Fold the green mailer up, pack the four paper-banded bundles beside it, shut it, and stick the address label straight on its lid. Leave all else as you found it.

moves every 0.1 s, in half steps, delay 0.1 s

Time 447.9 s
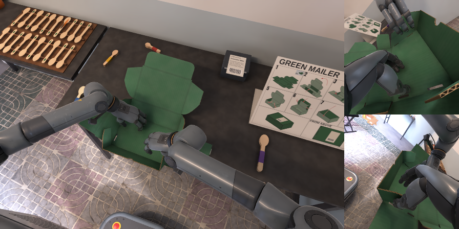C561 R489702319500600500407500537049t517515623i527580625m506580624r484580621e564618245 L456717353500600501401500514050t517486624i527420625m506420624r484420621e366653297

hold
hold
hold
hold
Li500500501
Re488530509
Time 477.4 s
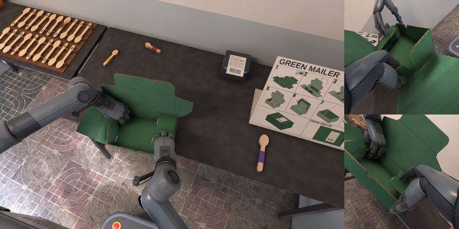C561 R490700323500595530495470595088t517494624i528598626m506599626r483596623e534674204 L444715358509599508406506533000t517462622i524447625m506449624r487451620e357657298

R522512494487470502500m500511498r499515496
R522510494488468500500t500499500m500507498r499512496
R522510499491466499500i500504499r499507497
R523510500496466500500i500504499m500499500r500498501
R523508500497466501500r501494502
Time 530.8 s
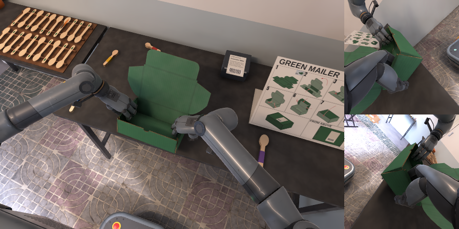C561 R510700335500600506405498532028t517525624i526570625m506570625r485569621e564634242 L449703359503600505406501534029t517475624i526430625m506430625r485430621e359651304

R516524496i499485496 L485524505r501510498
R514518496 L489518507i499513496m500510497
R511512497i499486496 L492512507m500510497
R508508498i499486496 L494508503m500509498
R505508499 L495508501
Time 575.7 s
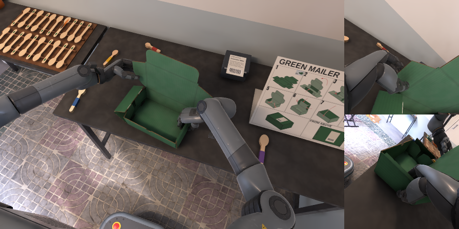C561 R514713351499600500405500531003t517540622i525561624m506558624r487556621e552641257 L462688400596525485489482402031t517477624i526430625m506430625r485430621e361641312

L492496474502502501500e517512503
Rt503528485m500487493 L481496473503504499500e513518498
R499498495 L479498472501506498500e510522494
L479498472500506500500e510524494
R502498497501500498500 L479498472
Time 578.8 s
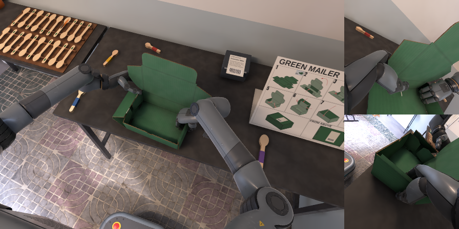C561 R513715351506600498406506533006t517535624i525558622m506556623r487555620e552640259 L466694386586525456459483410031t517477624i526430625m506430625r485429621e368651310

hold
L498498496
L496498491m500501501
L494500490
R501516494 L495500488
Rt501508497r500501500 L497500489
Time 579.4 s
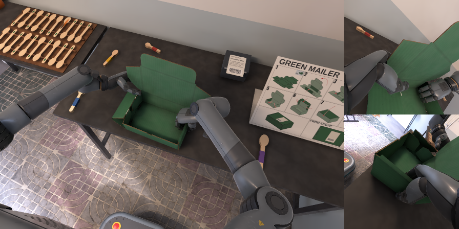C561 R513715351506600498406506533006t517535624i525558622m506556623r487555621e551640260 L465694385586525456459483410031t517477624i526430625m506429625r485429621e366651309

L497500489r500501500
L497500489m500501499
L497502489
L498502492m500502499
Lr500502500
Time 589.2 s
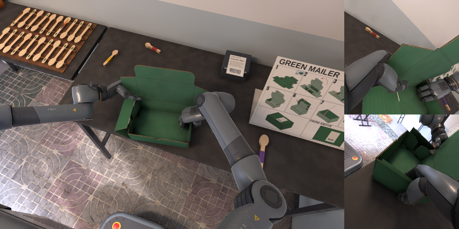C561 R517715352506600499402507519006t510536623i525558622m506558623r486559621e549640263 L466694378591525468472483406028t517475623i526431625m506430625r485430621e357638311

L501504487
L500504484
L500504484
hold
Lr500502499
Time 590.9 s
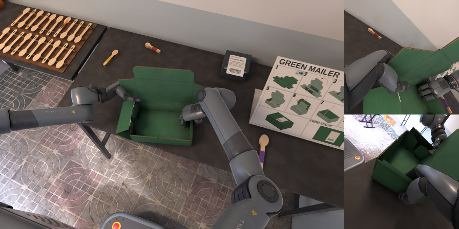C561 R518715354507600499401507513004t509536623i524556622m506557624r486559621e547639266 L465694378593525472476483405030t517477624i526430625m506430625r485430621e354640308

R495512493 L499502497
R494518494 L501504498
R494522494 L502504501500498500500
R492522493t510519494i500499500m500495499r500496498
R489522491
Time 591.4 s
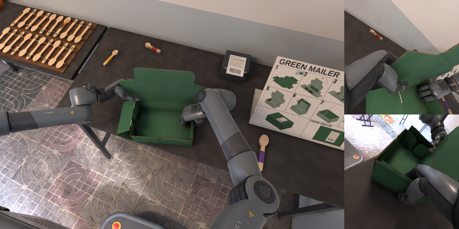C561 R518716355507600500401507516004t509536622i524555622m506557623r486558622e546640266 L464694378593525474478483404030t517477624i526430625m506430625r485430621e354641308

hold
hold
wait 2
L505506499
L507508500
L507508500
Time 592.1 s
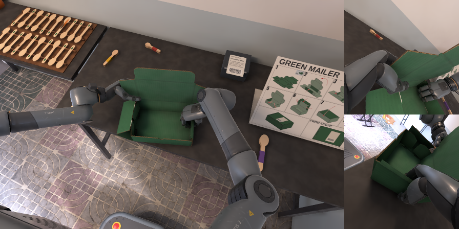C561 R518716355507600499401507515004t511535623i524555621m506556622r486558621e546640267 L464694378593525474478483404030t517477624i526430625m506430625r485430621e355641308

hold
hold
hold
L504506493
L504506489t500499500
L504506486
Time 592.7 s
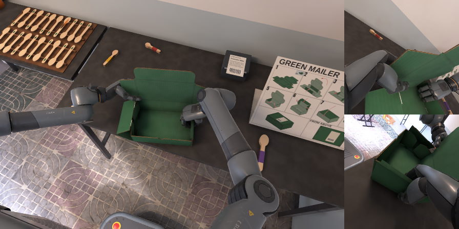C561 R518716355507600499401507515004t511535623i524555622m506556622r486558621e545640267 L465694378593525474478483404030t517477624i526430625m506430625r485430621e355642307

L502506485
L501506487
L503506488t500501500
L504506486
L504506486
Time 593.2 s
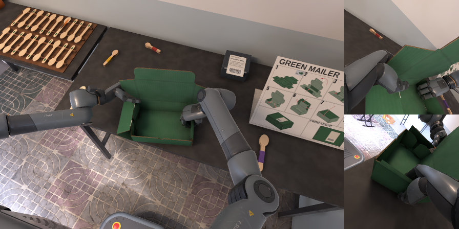C561 R518716355507600499401507515004t511535623i524555622m506556622r486558621e545640267 L464694376593525474478483404030t517476624i526430625m506430625r485430621e353643306

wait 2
Lr500502500
Lr500503500
R489520491500496500500t508517495m500496500r500498499 L505506496
R489510496499492502500t507515496i500501501m500497501 L506506501497496501500
R489498503501488503500t507513497i500502502 L507506508497492501500r500503499
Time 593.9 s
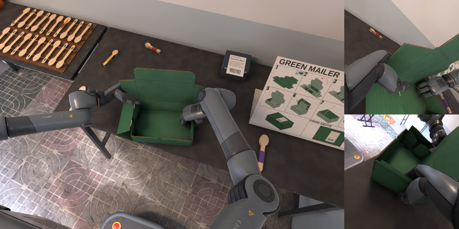C561 R518716355507600499401507514004t511535623i524555622m506556623r486558621e545640267 L464694375593525474478483404031t517477624i526430625m506430625r485429621e352644305

R488488509502486504500t506512497i500502501m500498500r500499500 L509504512498490499500r500503499
R485478510503486502500t505510497 L508504514500492500500r500501500
R486480501503494502500 L508504518500498500500r500499500
R487486490503504502500t503508498m500496499 L508502523498506499500
R489494482502514501500t502507498i500498499 L512502528498514499500
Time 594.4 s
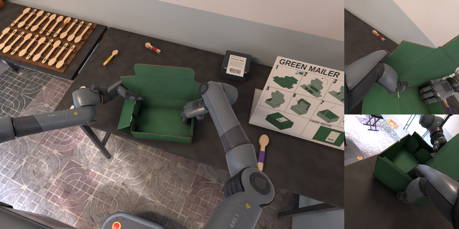C561 R519714357505600499400505508005t514537623i525559623m506558624r486558621e543639270 L466695381594525478482482403030t517477624i526430625m506430625r485431621e355647304

R497498477501522498500 L514504531500520500500
R494500474501526498500e507502492 L520504530500524500500
R490500473502528501500t501507498i500499500m500497499r500499499e508500491 L520500525499526502500
R495498481502518501500 L513496510501518503500
Rr500499500
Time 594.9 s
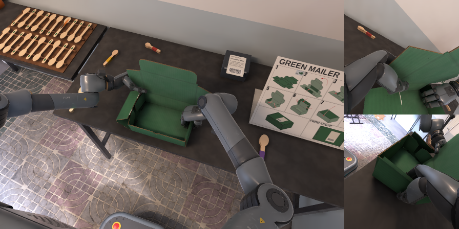C561 R518714352505600498405505529006t514536623i525559623m506558625r486558621e551639261 L471695390588525459463482409030t517477624i526430625m506430625r485430621e372633320

R499498495500502500500 L497506489
hold
R500500496
L501504491500500500500
hold
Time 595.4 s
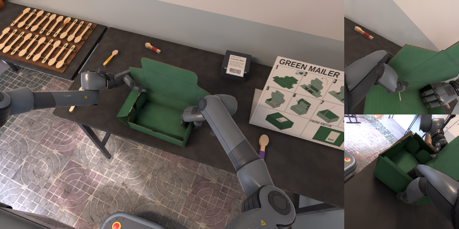C561 R518713352505600498405505531006t514536623i525559623m506558625r487557621e552639260 L471695390587525458462482409030t517477624i526430625m506430625r485430621e374632321

R500502496t500503499m500498499 L498504492
R499506497501504498500t500499500i500499500m500499500 L499506495498502499500
R499508497499506497500i500501500m500501500r500501500 L501506494498504499500
R499510497499506497500t500499500i500503500m500502500r500502500 L503504495500504500500
R499510497501504498500t500499500m500503500r500503500 L504506493499506502500
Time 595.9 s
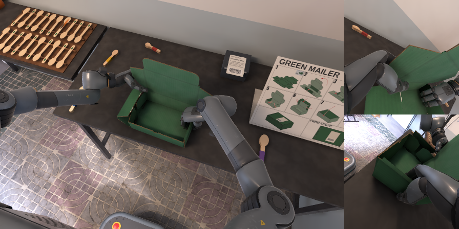C561 R518715352506600497406506533008t513534623i525560623m506558625r486558621e552639260 L472695390586525456459483410030t517477624i526430625m506430625r485430621e376633322

R498512496501504498500i500501500 L504506489497506501500
R498514496499504497500 L505506487498504499500
Ri500502501m500504501
R502512497500502500500i500503502m500504502
Rt501501499i500504502m500505502
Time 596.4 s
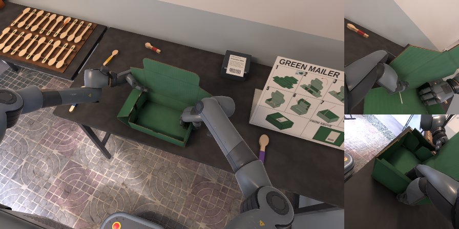C561 R517715353507600498407507536010t513532624i525558622m506558623r486560621e552639260 L473695390584525453456483412030t517477624i526430625m506430625r485430621e381634322

Ri500505502m500505503
Rt501502499i500506502 L501504487497500501500
Rm500505503
Ri501507502 L497504485
Rt501502500m500506503 L495504481
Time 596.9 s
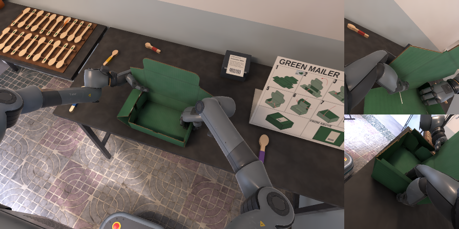C561 R517715352506600498407506536010t513532623i525559623m506559624r486560621e552640259 L473695390584525453456482412030t517477624i526430625m506430625r485430621e381633322

Ri501508502 L495506481500500500500
Rm500506503 L494506483
Rm500506503 L494504483
Rt500502500i501508502m500506503 L494504483497498501500
L494506483
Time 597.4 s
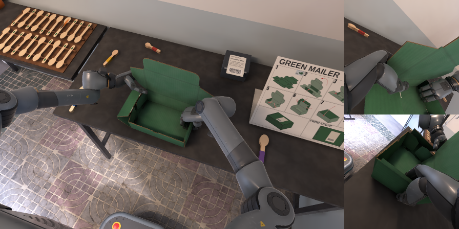C561 R517715353506600498407506536010t514533623i525560623m506560624r486560621e552639259 L472695387584525453456483412030t517477624i526430625m506430625r485430621e377633322

Rm500506503 L495506485
Rm500506503 L495506488
Lr500501500
Rm500506503
L500504493
Rm500507503 Lr500502500
Rt500501499
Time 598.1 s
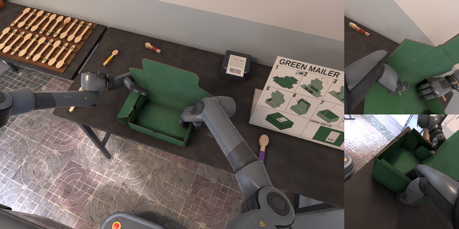C561 R517715353506600498407506536011t514533623i525562623m506560624r486561621e552639259 L471695386585525453456482412031t517477624i526430625m506430625r485429621e375632321

L498504492
Rm500507504 L498504487r500502500
L499506486
L499506486r500503500
L499504486m500500499
R501516494498500499500i500505502 L501504487
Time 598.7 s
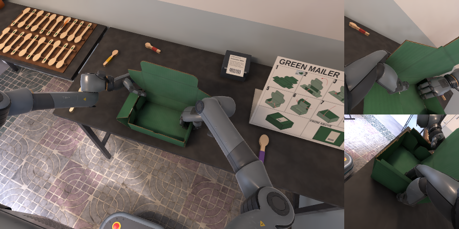C561 R517715353506600498407506536011t514533623i525562624m506560625r486561621e552639259 L470695385585525453456483412031t517477624i526430625m506430625r485429621e373632321

R501516494
Rt500501500i500504501 Lm500500501
Ri500503501
Rr500499500
L500504493
R501520494m500508503 L499504490r500503499
R501526494i500502501 L497506489
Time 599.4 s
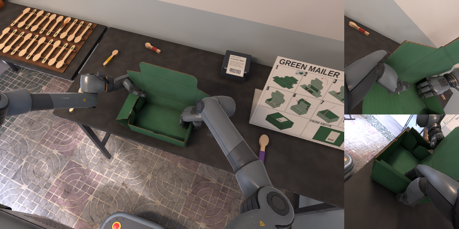C561 R517715353506600498407506536012t514533623i525562624m506560625r486561621e552639260 L470695384585525453456482412030t517477624i526430625m506430625r485429621e372632321

L497506489
Rt500502500i500503501 L499506490
L499506490
Rm500509503 L499506490
hold
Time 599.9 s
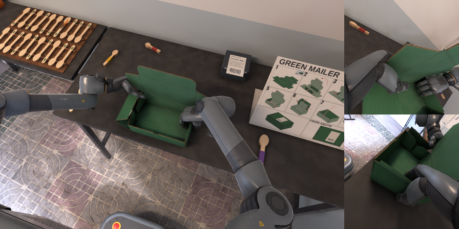C561 R517715353505600498407506536011t513532623i525561624m506560625r486560621e551640260 L470695382585525453456483412030t517477624i526430625m506430625r485429621e371632320

Rr500500499 L501506494
hold
Rm500509503 Lr500503500
Rt504502500i500502501m500504502
Rt504501500i500498501m500501501r500501500
hold
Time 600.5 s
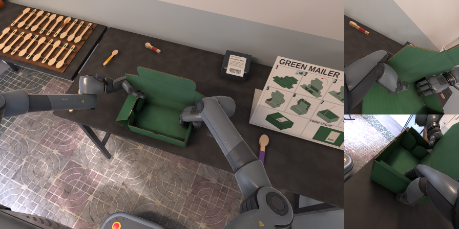C561 R517715353505600498407506536012t514532624i525561624m506560624r486561621e551640260 L470695382585525453456483412030t517477624i526430625m506430625r485429621e371632320

Ri500498501m500501500
Ri500497500
Ri500497500
Rt502510498m500498500 Lr500504499
Rt504525492i499491497m500494498r500498499
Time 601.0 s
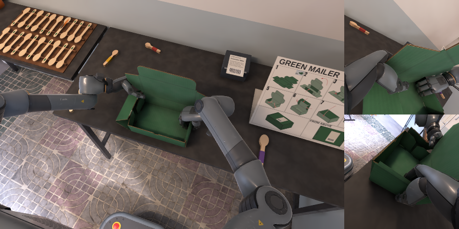C561 R516715353505600498407505536013t515529624i524558624m506560624r486562621e551640260 L470695382585525453456483412030t517477624i526430625m506430625r485429621e371632320

Rt506538483i499483492m500490496r500496499
Rt507540480i498481491m500490495
Rt506537481r500497499 Lr500502500
Rr500497499 Lr500501500
hold
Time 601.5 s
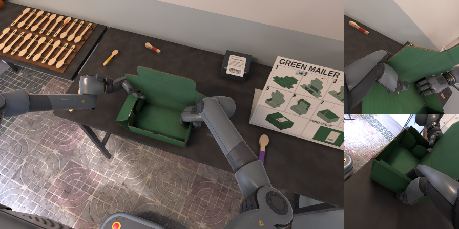C561 R517715353506600498407506536003t515536623i524554623m506557623r486559620e551640260 L470695382585525453456482412030t517477624i526430625m506430625r485431621e371632320

R502518492 Lr500501500
R502516492
R502514492 Lr500500501
R502512492
R502508492
Lr500500499
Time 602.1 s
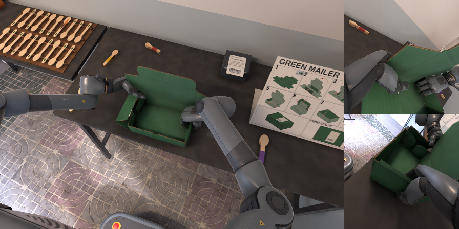C561 R517715353506600498407506536003t515536623i524555623m506557623r486559620e552640260 L470696382585525453456482412030t517477624i526430625m506430625r485431622e371632320

R501506494
Lr500499499
Lr500499500
hold
L499502495
L499502502
L502502508
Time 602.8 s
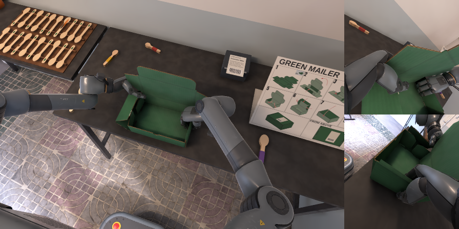C561 R517715353506600497407506536003t515536623i524555623m506557623r486559620e552640260 L470696382585525453456482412030t517477624i526430625m506430625r485430621e371632320

L505502512
L497500512
L471496514t500499500
L444494514
L428494514502498501500
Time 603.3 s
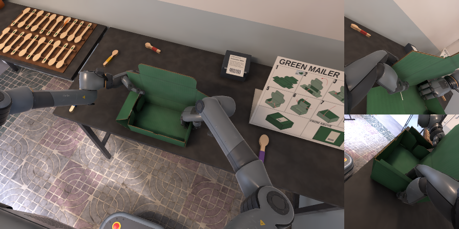C561 R517715353506600497407506536003t515536623i524555623m506557623r486559620e552640260 L467694388585525453456482412030t517477624i526430625m506430625r485430621e374631321

L426492513502498504500
L429488507507492508500
L429482503513486514500
L427482499515482518500
L434480499515484518500
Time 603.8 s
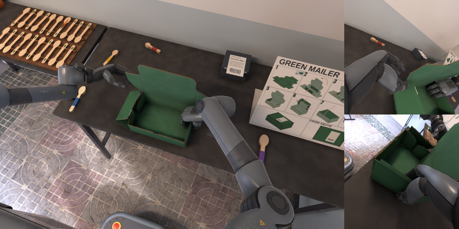C561 R517715353506600497407506536003t515536623i524555623m506557623r486559620e552640260 L448691392585536462464486408030t517476624i526430625m506430625r485430621e362625318

L460488498509490512500
hold
hold
hold
hold
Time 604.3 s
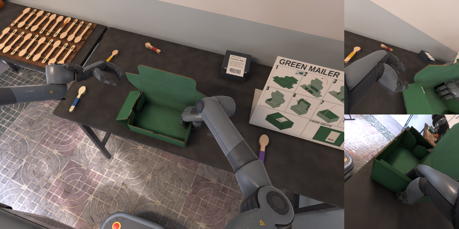C561 R517715353506600497407506536003t515536623i524555623m506557623r486559620e552640260 L441688393584544469471489405030t517476624i526430625m506430625r485430621e353620314

hold
Ri499482492m500491496 L500502493
L498500492
L495502493
hold
hold
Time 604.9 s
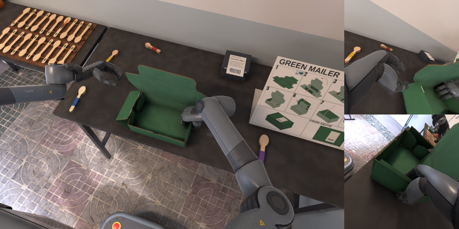C561 R517715353506600497407506536003t515536623i524555623m506557623r486559620e552640260 L440688393584544469471489405030t517476624i526430625m506430625r485430621e352620314

hold
L490498469508502509500m500501500r500504500
L480496442519506520500t501492498i500505499m500503499
L474496432523506525500t500498500i500502500m500503500r500501500
L475498430520506525500t500495499i500503499m500502499r500501500
L477498431520506525500t501486496i499508498m500505498
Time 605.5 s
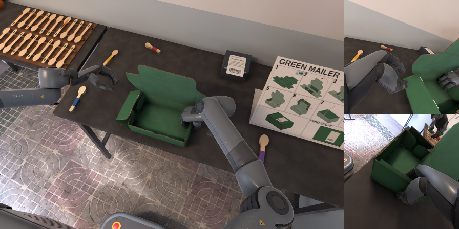C561 R517715353506600497407506536003t515536623i524555623m506557623r486559620e552640260 L437687384577557472469496405023t517472623i525433624m506432624r486433621e344615308

L484500431521506524500t500500501i500501500m500501500
L517502431520502525500t501494499i500503500m500503500
L552500433521498528500t499508502i500496501m500498501
L569498436522496529500
L572498435523494527500i500497501m500498501
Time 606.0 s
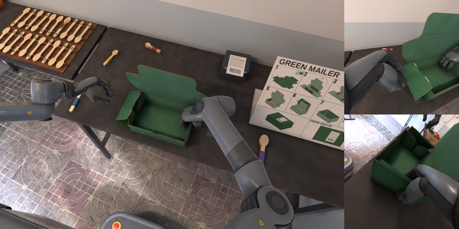C561 R517715353506600497407507536003t515536623i524555623m506557623r486559620e552640260 L437687367559579484466507406014t518466622i525437624m506436624r486434621e335614297

L571496437525494528500
L571498437524494530500
L576506436522494526500e574556564
L584514431522492522500e592572565
L588518431523490520500e610580561
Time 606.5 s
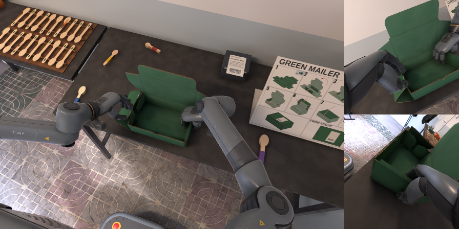C561 R517715353506600497407506536003t515536623i524555623m506557623r486559620e552640260 L459687349535593508468520408022t517472623i525434625m506433625r486434621e348629308

L588520431520488521500
L588524431520488518500
L588530431519490515500e639568523
L588536435516490512500e638556508
L587540437516490509500e634548492
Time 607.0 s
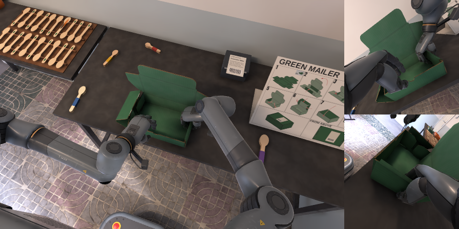C561 R517715353506600497407506536003t515536623i524555623m506557623r486559620e552640260 L480692333519594528472532410022t517472623i525434625m506434625r486434621e375646315

L584542442512490507500e623540479
L578544453510492506500e608530472
Rt506535482i499481491 L563548479e577518478
L546548501e547508486
L523530509500500500500
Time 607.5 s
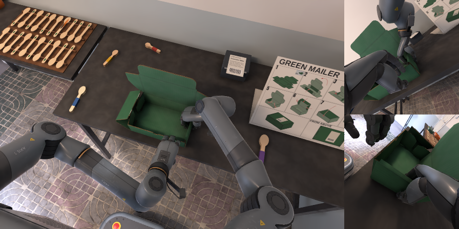C561 R517715353506600497407506536003t515536623i524555623m506557623r486559620e552640260 L501703321510591539477541412022t517472623i525434625m506434625r486434621e405657309

hold
hold
hold
R501512494 L496506511
R501516494 L492506521m500497500
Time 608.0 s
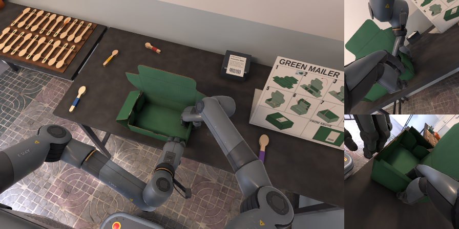C561 R517715353506600497407506536003t515536623i524555623m506557623r486559620e552640260 L504706322510591540477541412021t517472623i525434625m506436624r486434621e408658307

L493508524m500496501
R502516492 L497508521m500493502
L501508519m500492503
L501508519m500491503
L501506519m500491503
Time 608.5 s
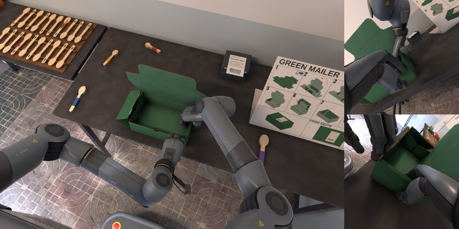C561 R517715353506600498407506537003t515536623i524555623m506557623r486559620e551640260 L504706326511591540476542412020t517472623i525434625m506439623r486434621e407657308

L501508522m500489503
L503508523m500487504
L503510523m500485504
Lm500483505
Lm500481505
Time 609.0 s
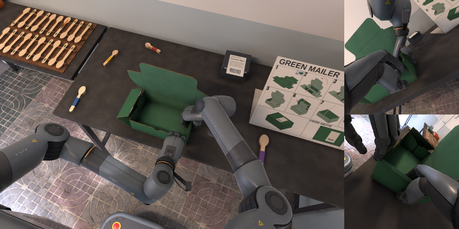C561 R518715354506600499407506537003t515536623i524555623m506557623r486558620e551640260 L504706328511591540477542412018t517472623i525435624m506442622r486434621e407657309

Lm500479505
Lm500478505
L499510513497502501500t500501500i500497500m500475505r500499500
R499514490 L490506501497504501500i500496500m500474505
R500510493t507536481i499483492 L481500493496508502500m500473505e477486517
L483488497495518504500i500500501e465472528
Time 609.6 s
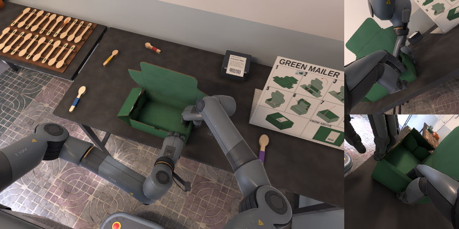C561 R518715354506600498407506537003t515536623i524555623m506556623r486558620e551640261 L503706327511591540476542412023t517473623i525433624m506435624r486433621e406657309

L487480502494530506500i500501500
L489472507492534507500m500492501
L491470508491536508500m500496501
L493470508493538508500m500503500
L494472506494534506500m500514498e462446529
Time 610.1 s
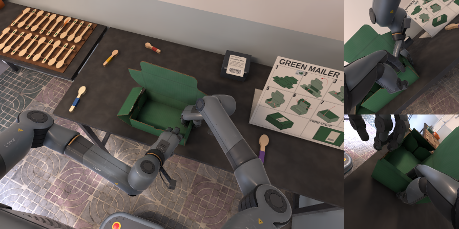C561 R518715354506600498407506537003t515536623i524555623m506557623r486558619e551640261 L500700327515594532453535419033t516474623i525433624m506416627r486433621e395649316

L496482502495522504500m500515497
hold
Lm500505499
hold
hold
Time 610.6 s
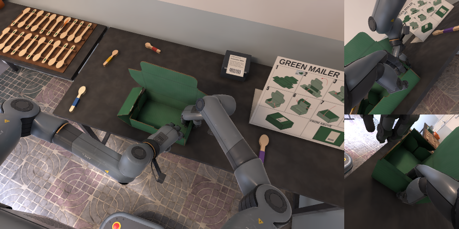C561 R518715354506600498407506537003t515536623i524555623m506557623r486558619e551640261 L500696328517595526439531427025t516474623i525433624m506433625r486433621e389642320

hold
L499504497
L498506499
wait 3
Le501512494
L502502497e494538478
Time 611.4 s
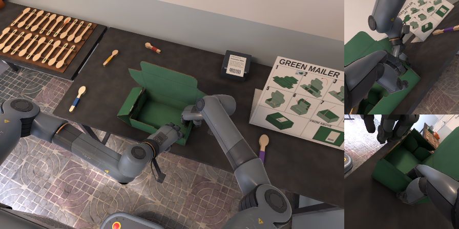C561 R518715354506600498407506537003t515536623i524555623m506557623r486558619e551640261 L499696328517595526439531427024t516473623i525433624m506433625r486433621e389642320

Le492556465
L498502499e492562458
Le495560456
Le500558452
L501502498e506556450
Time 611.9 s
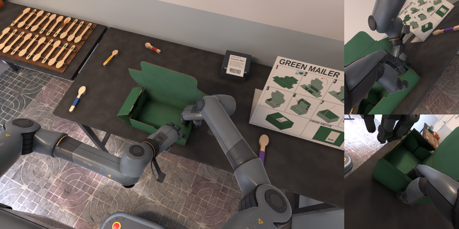C561 R518715354506600498407506537003t515536623i524555623m506557623r486558619e551640261 L499696328517595525439530427024t516473623i525433624m506433625r486433621e386657310

Le508542458
L498504499
hold
hold
hold
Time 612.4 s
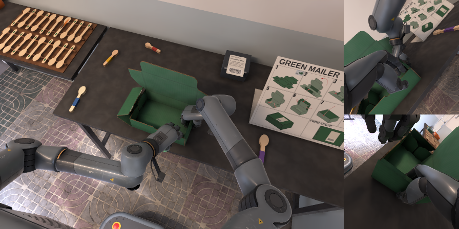C561 R518715354506600498407506537003t515536623i524555623m506557623r486558619e551640261 L499696328517595526439531427024t516473623i525433624m506433625r486433621e385666300

L503500502500514504500
L507500508500530507500
L506500513500536507500
L505500512498536508500
Rt505535482 L505500512498536508500
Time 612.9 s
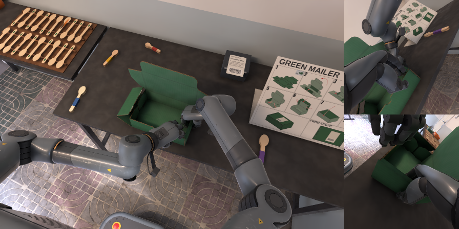C561 R518715354506600498407506537003t515536623i524555623m506557623r486558619e551640261 L500696331518596522424527442024t516473623i525433624m506433625r486433621e382662305

L506500510499536509500
L506502510499536509500
L507502511498538508500e510434547
L506502510498538508500e516426548
L506502510498536508500
